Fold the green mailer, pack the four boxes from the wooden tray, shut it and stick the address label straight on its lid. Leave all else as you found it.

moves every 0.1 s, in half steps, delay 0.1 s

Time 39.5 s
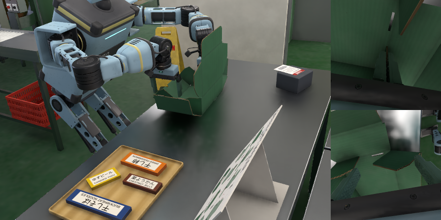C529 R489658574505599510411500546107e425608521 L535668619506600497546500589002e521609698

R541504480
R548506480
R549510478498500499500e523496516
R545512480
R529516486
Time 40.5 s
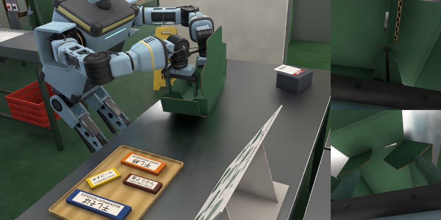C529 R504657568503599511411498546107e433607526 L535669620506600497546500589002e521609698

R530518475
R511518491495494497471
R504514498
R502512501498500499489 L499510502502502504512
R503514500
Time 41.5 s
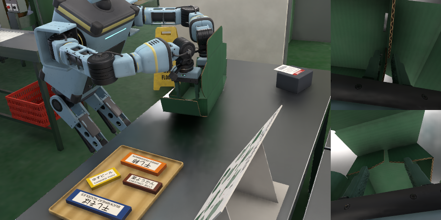C529 R510659564504599510407501537075e435608528 L535669620505600498546500589022e521609698

L499444502499494504500
L500408503498490506506
L501392508496490509500e501450513
L506398523496490509500e500454524
L520430558494492508500e499472560
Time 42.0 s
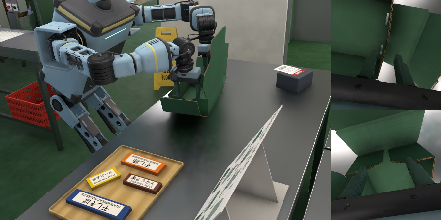C529 R510659564505599510407501537075e435608528 L534651621501600496541504591033e521601700

L534466592491496506500
L540492613491498506500
L542504615491500506497
L540522603488500506500
L533540589488500506503e474522589
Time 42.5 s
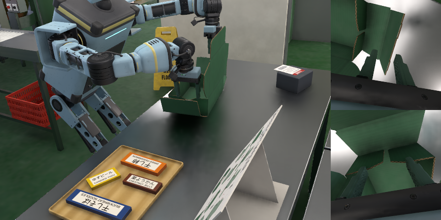C529 R510659564505599510407501537075e435608528 L543641645495599488537513592030e519600723

L519566553489500505500
L506580516489500505500
L500558500
hold
hold
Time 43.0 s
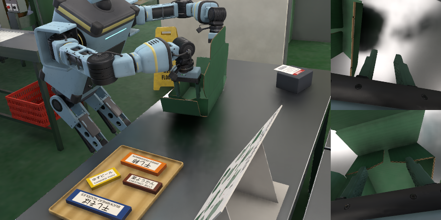C529 R510659564505599510407501537075e435608528 L547656657491597478536524590033e515608737

L501500498
hold
L501502498
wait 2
L493502478493500503504
L484504457484500506511
L479504446479500510500
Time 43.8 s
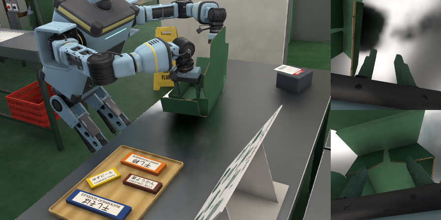C529 R510659564505599510407501537075e435608528 L546656655490597476536526590037e515608736

L482502446476500510512
L482504449476500510500
L483508451477500508511e500514497
L479516449474500509500
L478520444473500511500
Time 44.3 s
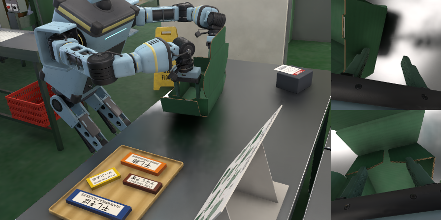C529 R510659564505599510407501537075e435608528 L541657642482588456533547582068e515613734

L477520442476500510500
L478514444481500506500
L480504445491500499500
L482496446501500488486
L487494445514500480500e518472454
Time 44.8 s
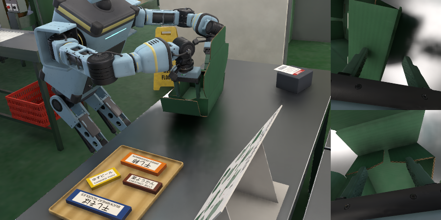C529 R510659564505599510407501537075e435608528 L535660627478577440530564571068e516620730

L494500449522498476495e521466439
L499510456527496475500
L501520467528494473500
L508526479529494472500
L511530488531494473486
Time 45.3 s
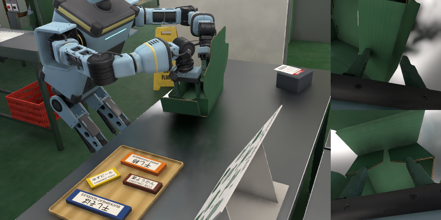C529 R510659564505599510407501537075e435608528 L533661615497590456539542582059e520613715

L518534495530492475500
L522534503528492473475
L521536508526492474500e499488456
L517534507522492476480
L515528510515494486500
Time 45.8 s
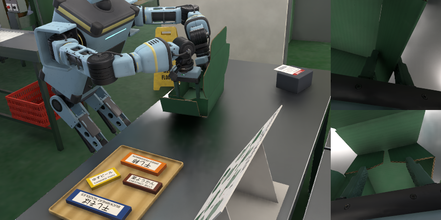C529 R510659564504599510407501537075e435608528 L537668614522596482540508591030e521609701

L509526509505498496490
L507526507
L506526509502498501492
L506520509
hold
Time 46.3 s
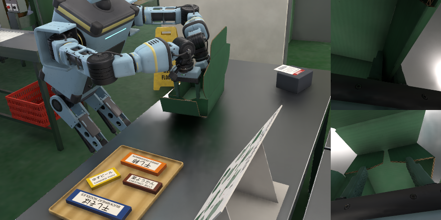C529 R510659564505599510407501537075e435608528 L538671616529595488538501593011e521609700

hold
L504518505
L504524505502498501497
L504534505502498501505
L504544505
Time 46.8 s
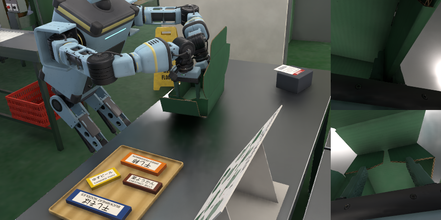C529 R510659564505599510407501537075e435608528 L539672616530595487538500592009e521609700

L504546505
R500518500 L502544504
L502550504
hold
L502546504
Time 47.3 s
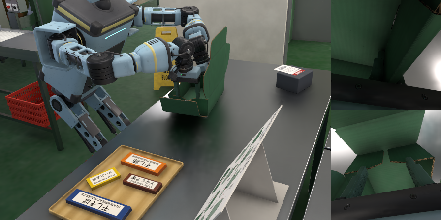C529 R509659564505599510407501537075e435608528 L539675616529595487538501593010e521611700

hold
hold
R491490499500504503503 L502526501501498498506
R483464496500514503496 L501512498
R482444490503536502500e480468483 L501510498e501496496
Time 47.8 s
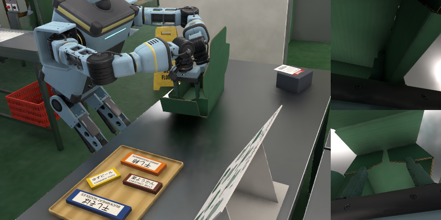C529 R508658564503599510408499538078e435608528 L539676616528595488538500593010e521611699

R480440486507556505485
R482448480507566507500
R484458474507568507491
R484470464507568507500
R481482447506568509492e468486480
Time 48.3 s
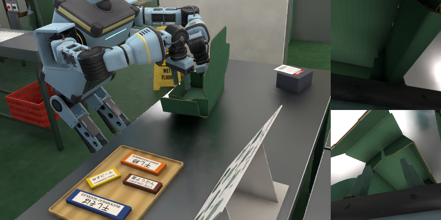C529 R504644560505599512437494578053e429601524 L539676616528595488538500593010e521610699

R479492432506566509500
R479500422506566509492
R478506416508568510500
R479508415508568510494
R480520420509562509500
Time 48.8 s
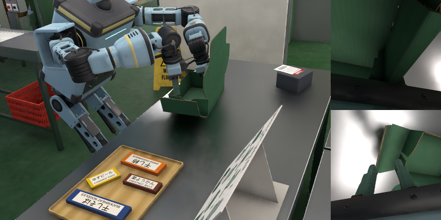C529 R498641541506599515497485599037e419600518 L539676616528595489538500593010e521610699

R482538431510556507500e467512484
R491566457510536502500e469524488
R497582483511514498500
R501560498
R503524500501500498503
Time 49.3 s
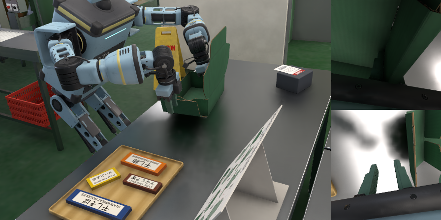C529 R494654527509597522536477590031e412606514 L539675616528595489538500593010e521610699

hold
R500500500
hold
hold
hold
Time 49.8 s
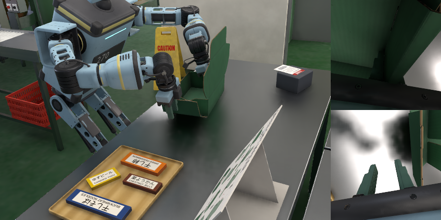C529 R494657527509597522536476590034e411607514 L539675616528595489538500593010e521610699

R509504516507500497504
R518504534516500494511
R521504547522500493500
R523502550524500490511
R522504549524500490500
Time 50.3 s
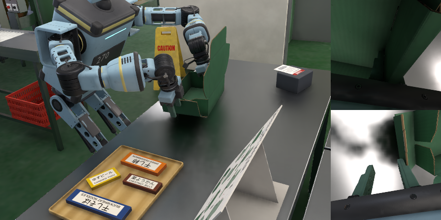C529 R498657535513593534535464586052e412609515 L539675616528595489538500593010e521610699

R520508548524500490511
R522514549525500488500e503522502
R523520555527498489500
R524520556524500490500
R525514554517500493500
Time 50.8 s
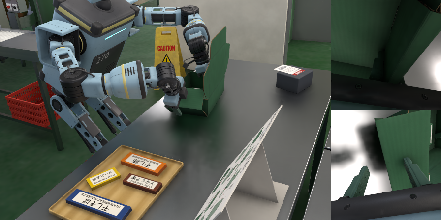C529 R503660549522581555530441575068e413616516 L539675616528595489538500593010e521610699

R524504553503500492500
R525496552490500493486
R528494547477500494500
R530500541468502497496e541468514
R529512532463504501500e542464517
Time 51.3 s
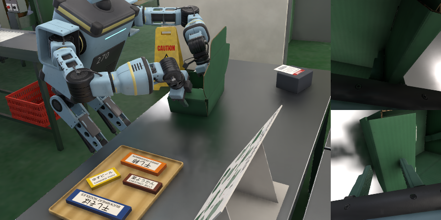C529 R510660563527582550526444578054e417618518 L539675616528595489538500593010e521610699

R526520523462504503503
R520528509462506503500
R516532499460508501488
R515534489460508501500
R516534484463508501490
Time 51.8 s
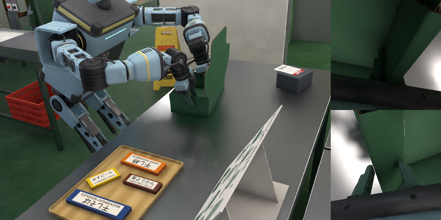C529 R515665566528595515531476592046e428611523 L539675616528595489537500593010e521610699

R510534478463510501484
R505532482467508499476
R503526485481504499500
R499524487494502501490 L500510497498502499500
R500526490499502502492e498504499
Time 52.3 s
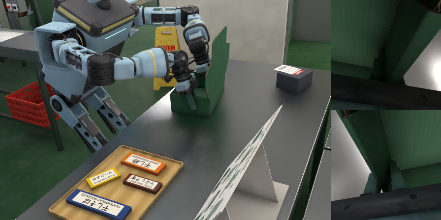C529 R516671562529595489537500593016e434609528 L539675617528595489537500593009e521610699

R498526489502500501492e495504497
R499522492502500501500
hold
R499526494
R499532494502500501497
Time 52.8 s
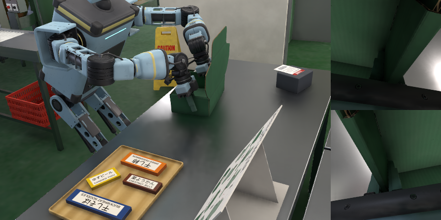C529 R516673561529595488537500593010e434609527 L539675616528595489537500593009e521610699

R498538496
R498546496
R498546496502502504500
R498550496
hold
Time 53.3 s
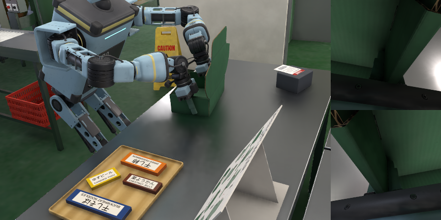C529 R516676561530595488537500593009e434611528 L539675616528595489537500593009e521610699

R498546496500500503505
hold
hold
hold
hold
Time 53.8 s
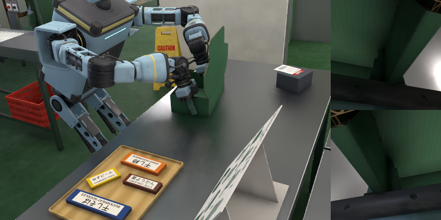C529 R516677561528595488537500593009e434611528 L539675616528595489537500593009e521610699

R501518496 L501504498
R501498498500502500500 L502496497
R500486500501506498500 L508488496500504500500
R499478502500510497500 L513480495498510499505
R495476504500512500500 L515476493500512500500
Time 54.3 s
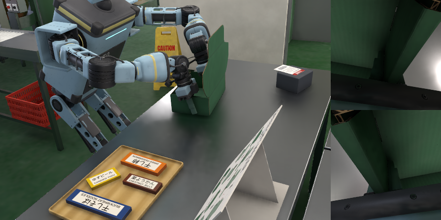C529 R516675561528595488539500592010e434611528 L540674616528595488540500592010e521610699

R495478504500512500500e502482501 L513480495500510500500
R496488502 L509488497500506500500
R499496502
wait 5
R497500500
hold
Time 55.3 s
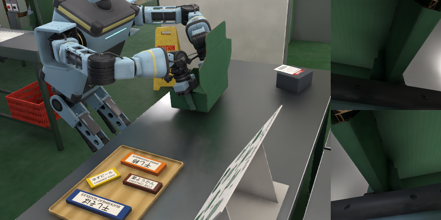C529 R515671561528595486545500590009e434608528 L542670615528595486545500589009e521608699

hold
hold
B503498497
B513492488
B525484475
B537477464
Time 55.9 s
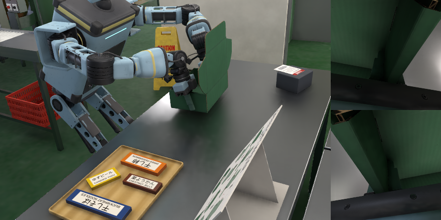C529 R514671559528595485546500589009e434608525 L543670612528595485547501588009e523608696

B544471457
B547469454
B545470455
B539475461
B529481471
